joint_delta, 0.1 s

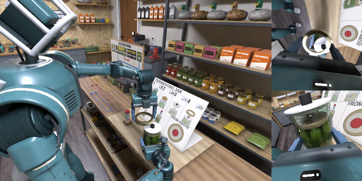R joints 18 23 -29 82 -72 60 -87, 463 -30 99, 12 98 -17, 99 -12 0, 91. L joints 80 13 -77 95 -100 102 163, 429 -4 227, 1 1 -100, 99 -10 1, 89. Torso joints 474. Camera 214 -573 663, 26 86 -44, 96 -29 1

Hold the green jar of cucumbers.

R499500500500500500500490 L503479497463496495485490
